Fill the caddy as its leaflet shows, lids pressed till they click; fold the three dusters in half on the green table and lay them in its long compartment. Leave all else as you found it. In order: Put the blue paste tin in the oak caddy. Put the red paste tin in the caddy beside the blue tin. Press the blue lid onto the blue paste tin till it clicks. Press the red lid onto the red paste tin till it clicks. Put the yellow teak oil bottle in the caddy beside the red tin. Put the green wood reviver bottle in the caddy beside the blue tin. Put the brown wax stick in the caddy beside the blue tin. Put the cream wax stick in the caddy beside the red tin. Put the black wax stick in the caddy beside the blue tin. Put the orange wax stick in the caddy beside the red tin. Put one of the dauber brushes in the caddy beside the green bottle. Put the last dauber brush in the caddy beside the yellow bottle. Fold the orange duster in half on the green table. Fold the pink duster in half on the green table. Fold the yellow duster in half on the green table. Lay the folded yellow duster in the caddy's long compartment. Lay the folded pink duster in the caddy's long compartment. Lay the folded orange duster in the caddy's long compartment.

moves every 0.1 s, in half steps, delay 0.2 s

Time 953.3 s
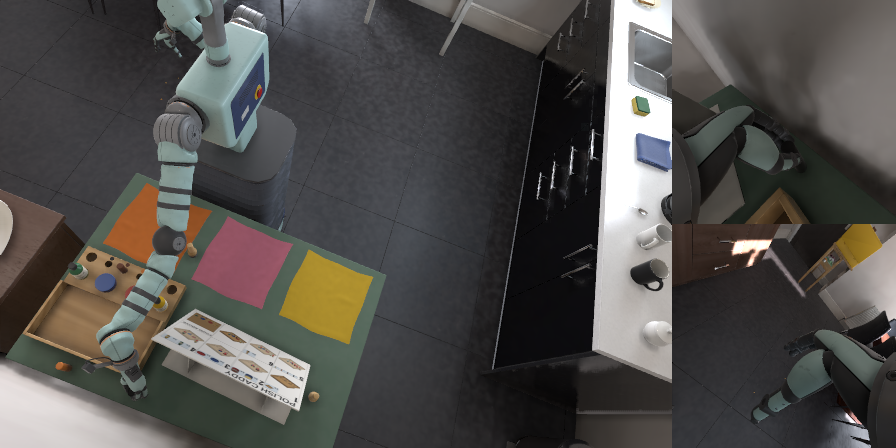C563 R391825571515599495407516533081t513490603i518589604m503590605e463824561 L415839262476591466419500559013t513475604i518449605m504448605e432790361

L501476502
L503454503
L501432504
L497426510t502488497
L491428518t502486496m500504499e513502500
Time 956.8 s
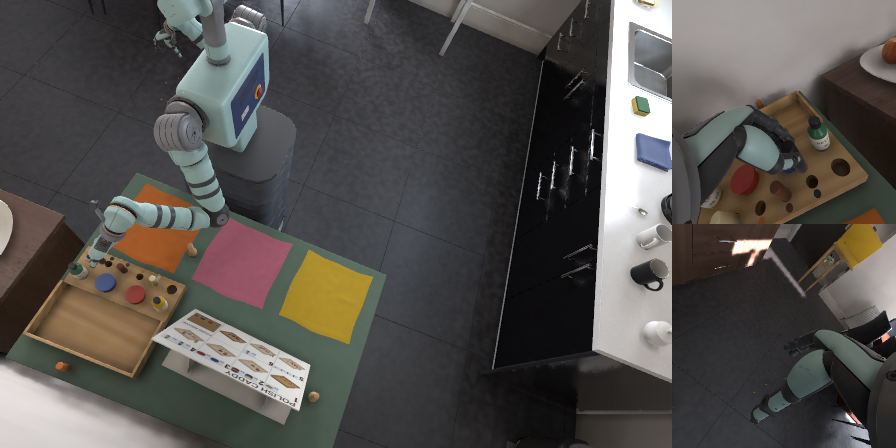C563 R391825571515599495407516533081t513490603i518589604m503590605e462824561 L376818356464593509527501596013t514474604i518450606m504449605e459817398

L503512503502500499500t501490497i499508497e512494498
Lt500491497m500504498
hold
hold
L500498500e504494494
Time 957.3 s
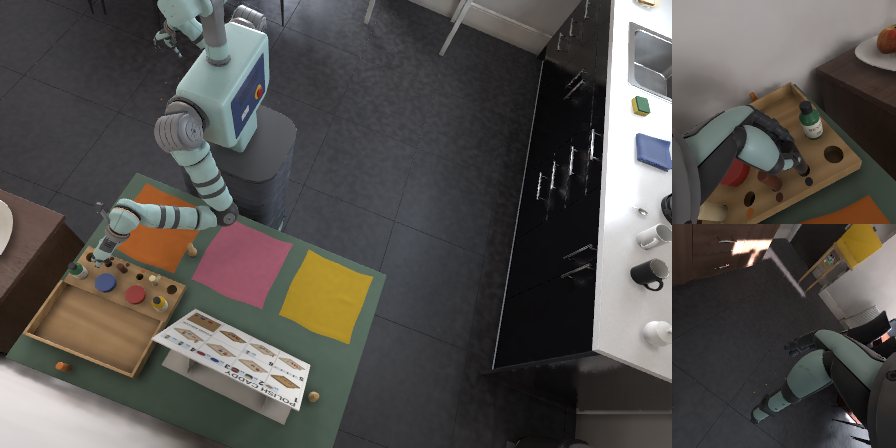C563 R391825571515599495407516533081t513490603i518589604m503590605e462824561 L377826359465593510528501596013t514475604i518450605m504449605e465815398

L500500500e509490489
L500504500e510488486
L499508498e511490488
L499508498e506494494
L502508499e504498499
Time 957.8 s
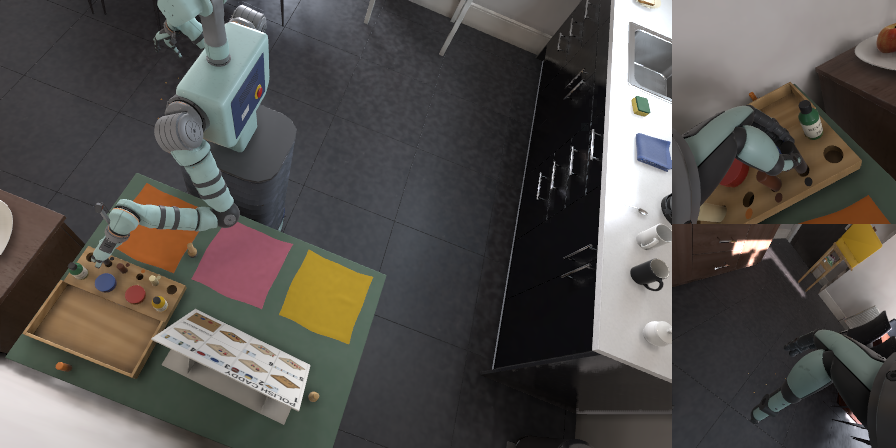C563 R391825571515599495407516533081t513490603i518589604m503590605e463824561 L377827359465593510528501596013t513476604i518450605m503449604e466813396

L502504499e504494494
L500500500e507490489
L500498500
hold
hold
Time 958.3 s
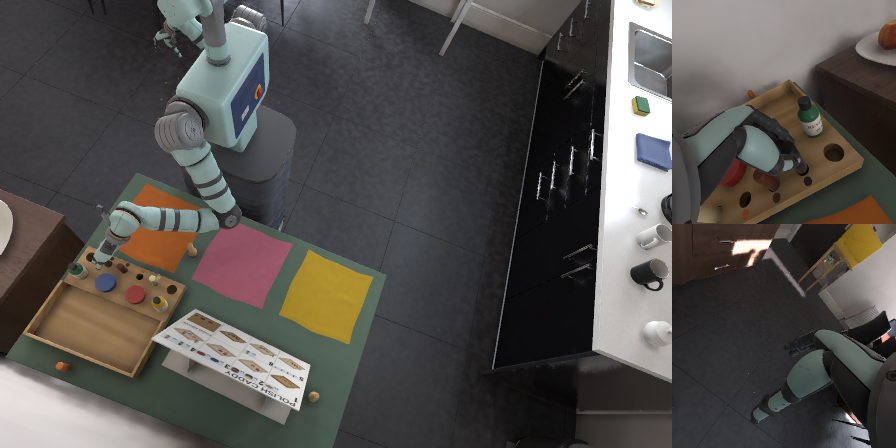C563 R391825571515599495407516533081t513490603i518589604m503590605e462824561 L376829358465593510528501596013t513476604i518450605m503449604e468811394

hold
L501498502
L503500501
L503504501
L503506501
L500506500
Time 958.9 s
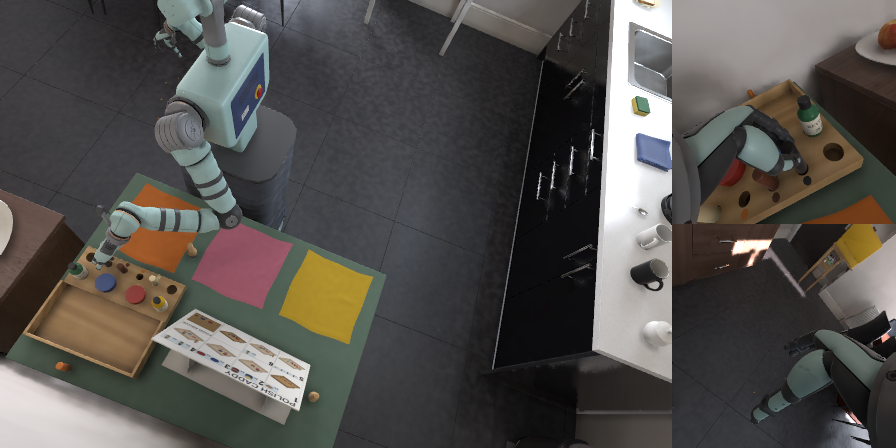C563 R391825571515599495407516533081t513490603i518589604m503590605e462824561 L376830358464593510528501596013t513476604i518450605m503449604e468811394

L500508500
L500508500
L500508500t502489498i500507498m500503499
L501506502e504494494
L503506501e506488487
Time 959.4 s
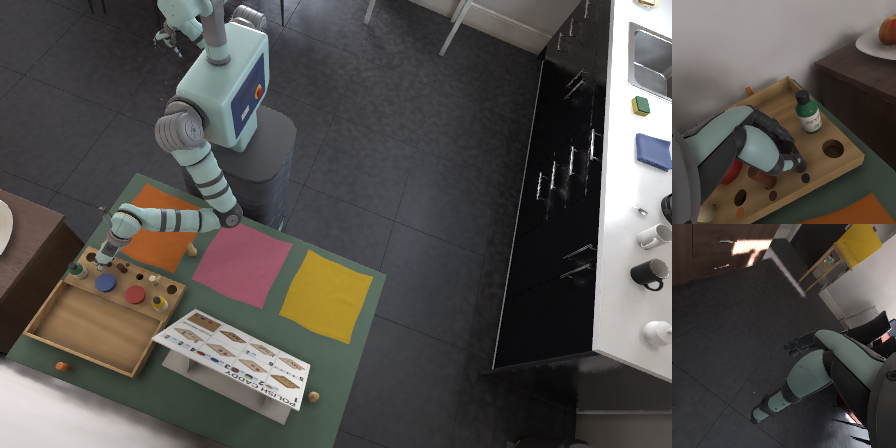C563 R391825571515599495407516533081t513490603i518589604m503590605e462824561 L376833358465593510528501596013t513476604i518450605m503449604e468811396

L502506499e508488487
L500506500502500499500e506490487
Le504494492
L502500499
hold
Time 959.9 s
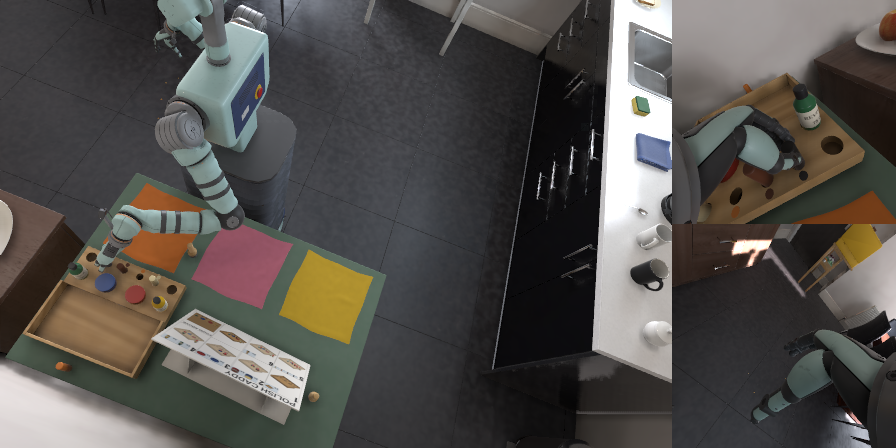C563 R391825571515599495407516533081t513490603i518589604m503590605e462824561 L376835358465593510528500596013t514475605i518450605m503449605e470809393

L501498502t500489497i499508497m500504499
Lt500487496i499509496m500504498
Lt501485495i499510496m500505498
Lt500491497i499506498m500503499
Lt500497500i500502500m500501500
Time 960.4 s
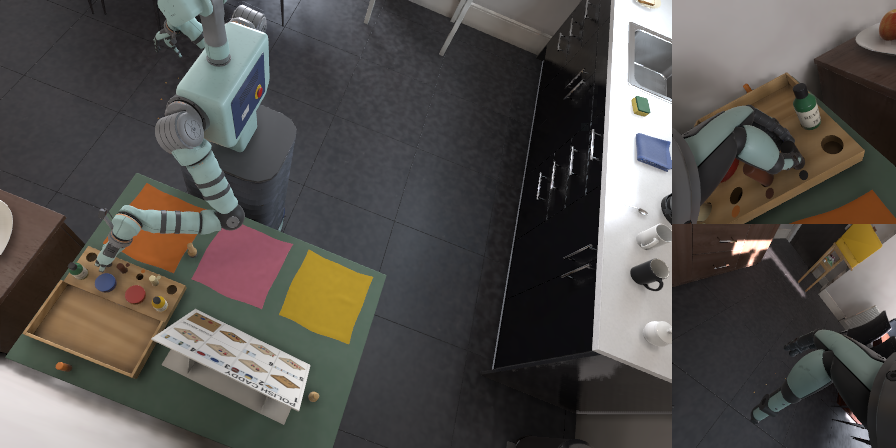C563 R391825571515599495407516533081t513490603i518589604m503590605e463824561 L377835358465593510528500596013t514475605i518450605m503449605e470809393

Lt500501500i500499500m500499500
Lt500501500i500499500m500498500
Lt500502500i500498500m500498500
Lt500502500i500498500m500497500
Lt500505500i500493500m500494500
Li500492500m500493500
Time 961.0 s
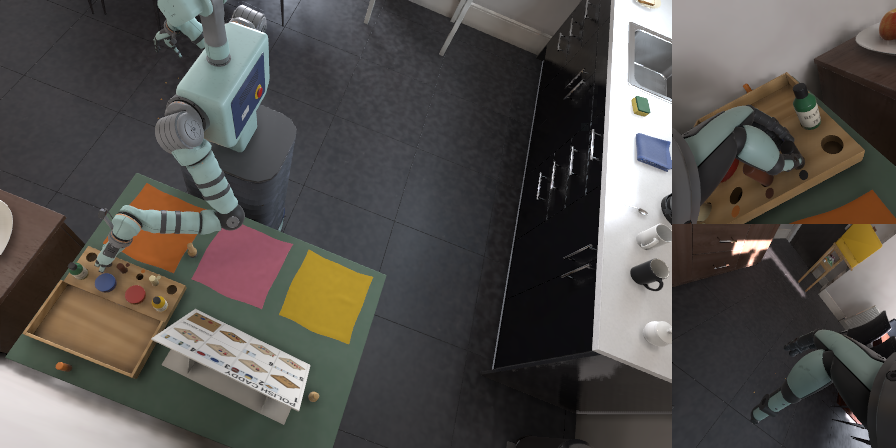C563 R391825571515599495407516533081t513490603i518589604m503590605e463824561 L377835358465593510528500596016t514477605i518448605m503448605e470809393

Lt499503500
hold
hold
hold
hold
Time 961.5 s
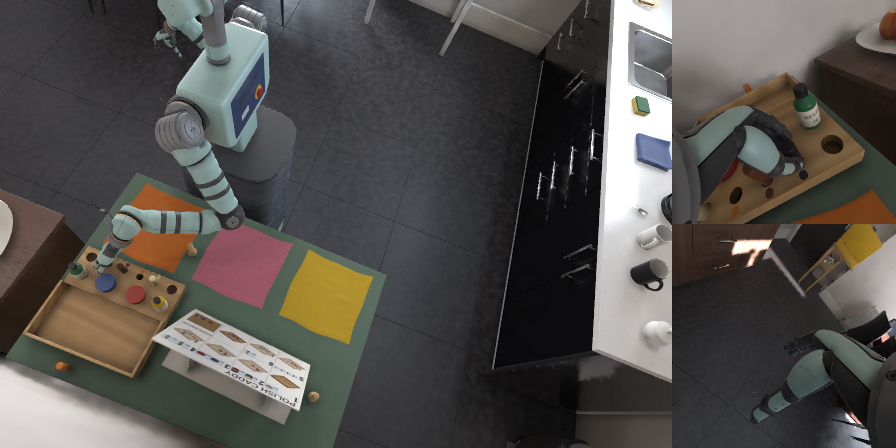C563 R391825571515599495407516533081t513490603i518589604m503590605e463824561 L376836358465593510528500596030t513482605i518440606m503440605e470809393

hold
L500486500t500503500i499497500m501497501
L500472500
L502452499m500497500
L501434497i500499500
L501432485500496500500
L501440472499490503500
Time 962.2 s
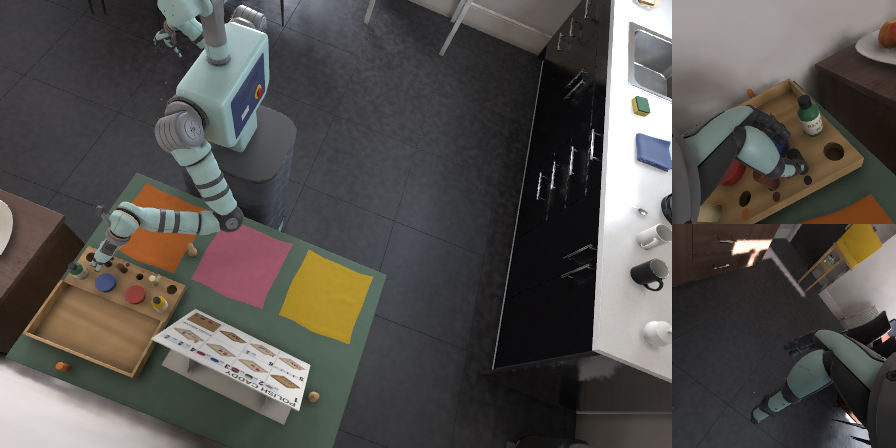C563 R391825571515599495407516533081t513490603i518589604m503590605e463824561 L377828358465593510528500596035t513485605i517437606m503437605e469808391

L500458458499482503500
L500472445501476502500e476494474
L500478439501472504500e475496477
L501484436499472504500
L499486435497472503500
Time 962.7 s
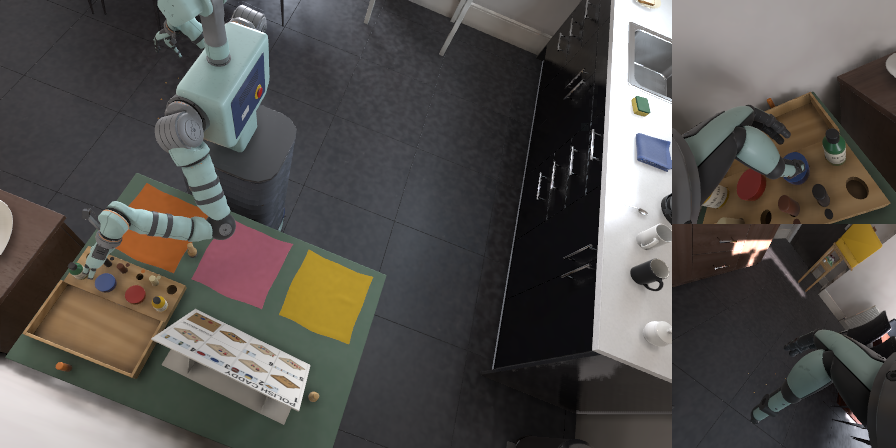C563 R391825571515599495407516533081t513490603i518589604m503590605e463824561 L377816349462592506515500599036t513485605i517437606m503436605e464805383

L498486433497472503500
L496490434499472504500
L494494432499472504500
L492498433499472503500
L490502434498472501500e456492477
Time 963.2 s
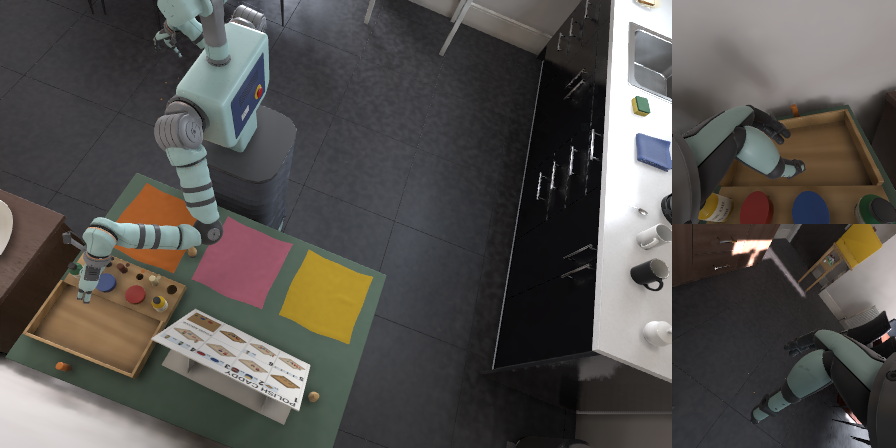C563 R391825571515599495407516533081t513490603i518589604m503590605e463824561 L376813328458591495486499599036t513485605i517436606m503436605e455805378

L488504432497472499500e454488476
L485508431497472499500e448488478
L483510432498472501500e447486480
L481512432498472501500e444484479
L481514432498472501500e442478480
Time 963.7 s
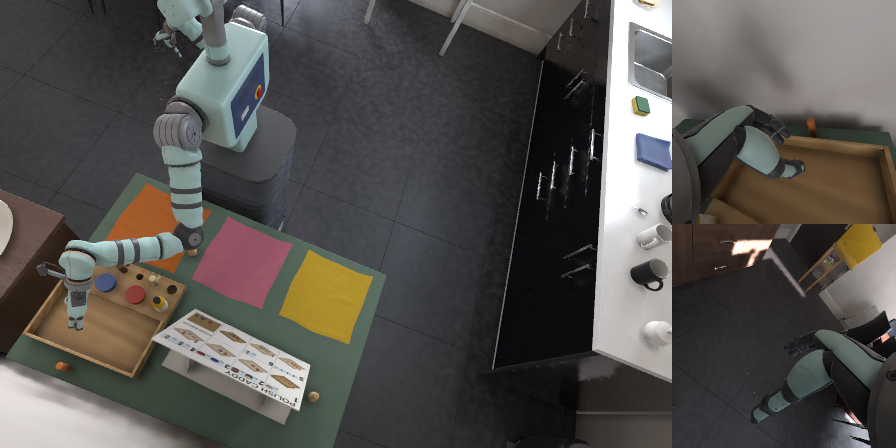C563 R391825571515599495407516533081t513490603i518589604m503590605e462824561 L372815308461591484461499592036t513485605i517436606m503436605e442803372

L482516434498472501500e440474480
L482518436497474499500e440468480
L483524443497476499500
L484528453498482501500
L488532464498488501500
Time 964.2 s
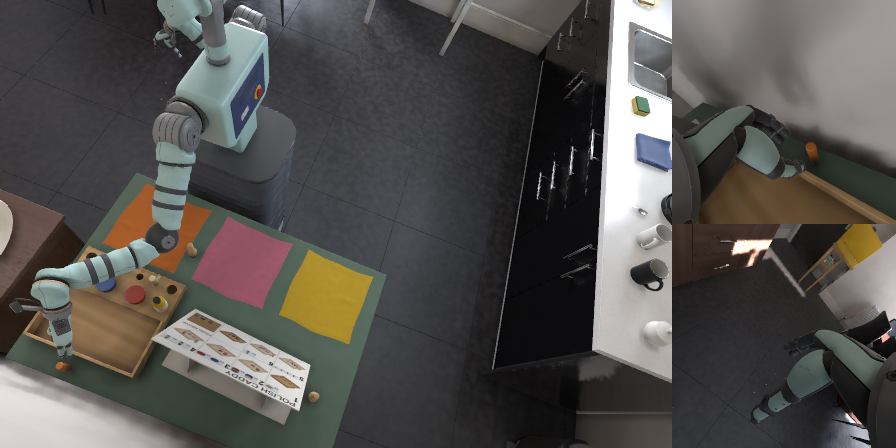C563 R391825571515599495407516533081t513490603i518589604m503590605e463824561 L367821288467591475438499579036t513485605i518436606m503436605e426796365

L492526477498492501500
L497514486497496499500
L501504496497498499500
hold
hold
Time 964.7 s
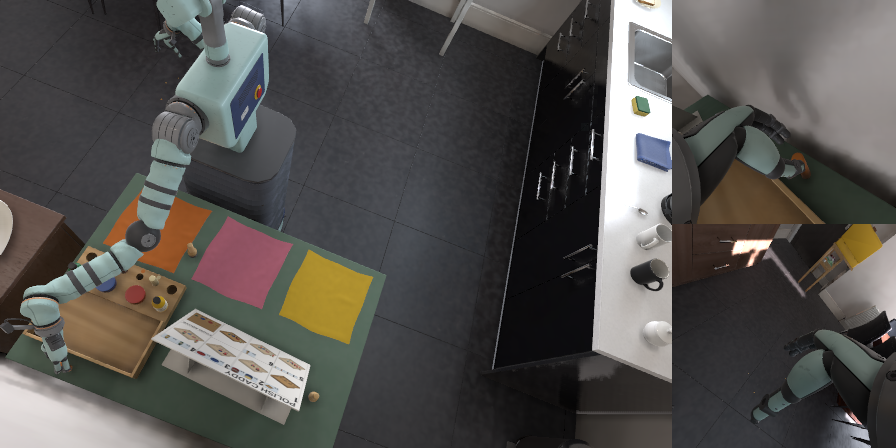C563 R391825571515599495407516533081t513490603i518589604m503590605e462824561 L364828281470591471431500572036t513485605i518436606m503436605e415790364

hold
hold
hold
L504496501
hold
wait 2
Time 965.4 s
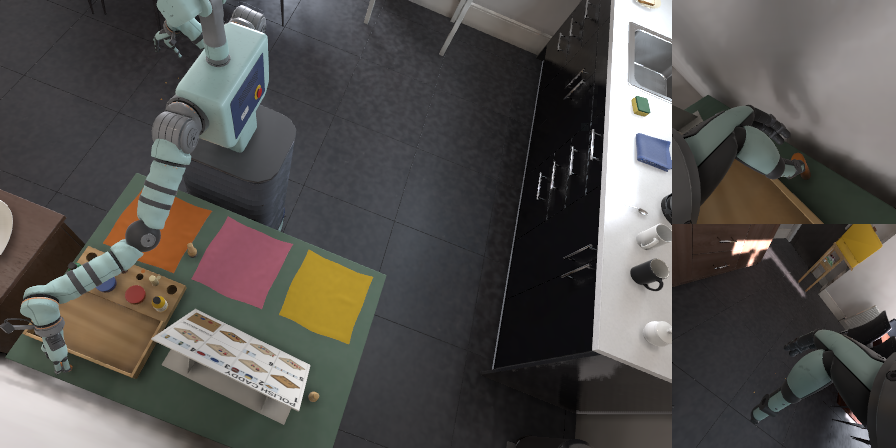C563 R391825571515599495407516533081t513490603i518589604m503590605e462824561 L364828281470591471431500572036t513485605i518436606m503436605e415790364

L503498501
L502502499
L502504499
L502504499
L502506499
L502508499
L502508499
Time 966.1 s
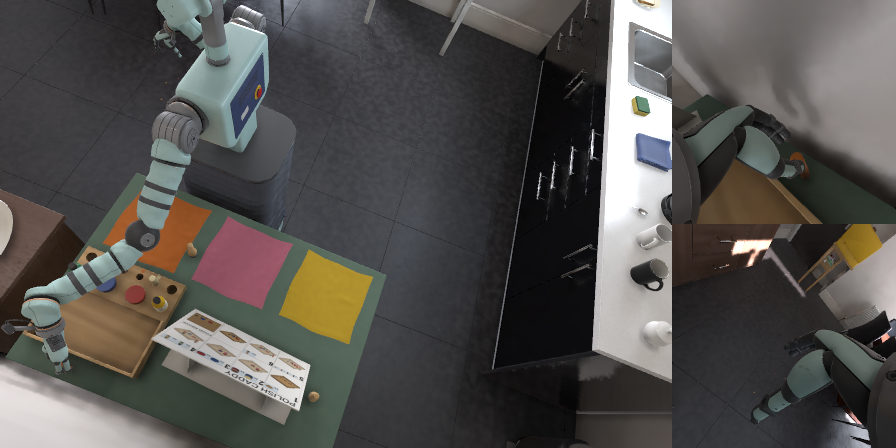C563 R391825571515599495407516533081t513490603i518589604m503590605e462824561 L364830280470591471431500572036t513485605i518436606m503436605e414790364

L504506499
L502506499
L503508501
L503508501
L502506499
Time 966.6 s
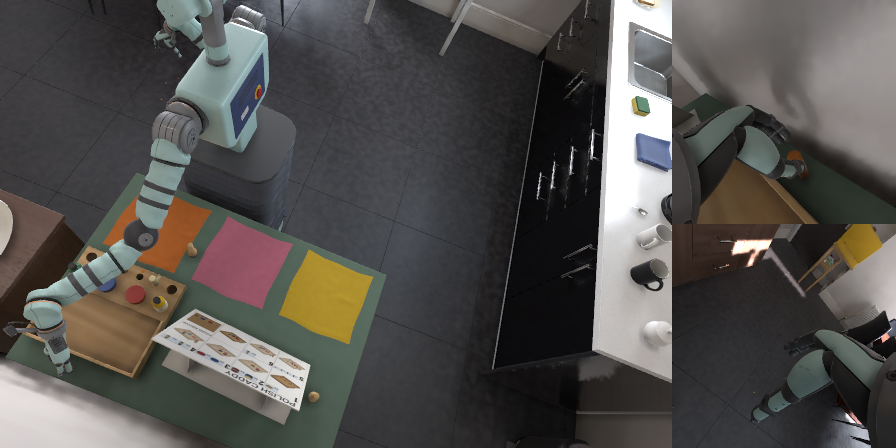C563 R391825571515599495407516533081t513490603i518589604m503590605e462824561 L364833279470591471431500572036t513485605i518436606m503436605e413790364

L503506501
L503508501
L503508501501500502500
L503506501
L503506501
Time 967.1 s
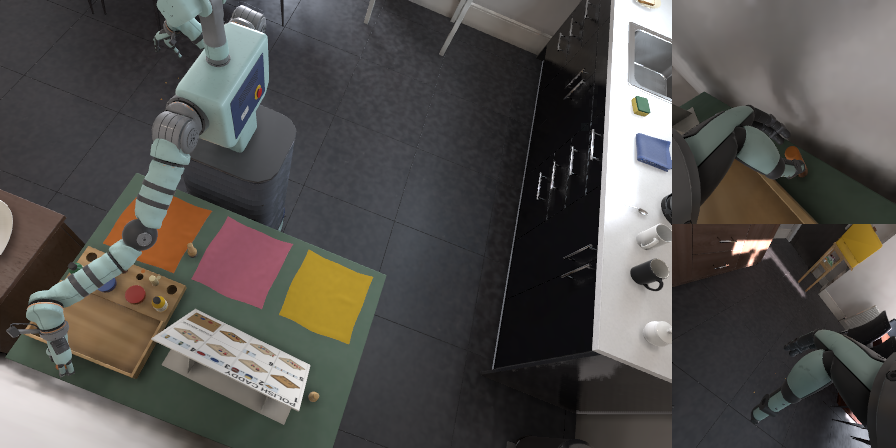C563 R391825571515599495407516533081t513490603i518589604m503590605e462824561 L365836279470591471431500572036t513485605i518436606m503436605e412790364

L501506502
L501506502
L503504501
hold
hold
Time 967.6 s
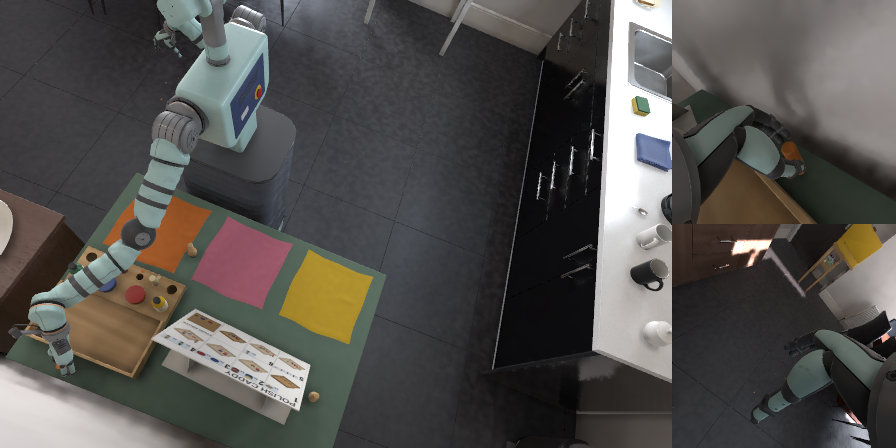C563 R391825571515599495407516533081t513490603i518589604m503590605e462824561 L364839279469591471431500572036t513485605i518436606m503436605e411790365

Lt500497500i500502500m500502500
Lt500494500i500506500m500505500
hold
Lt500494500i500506500m500505500
Lt500495500i500506500m500505500
Lt500495500i500506500m500505500
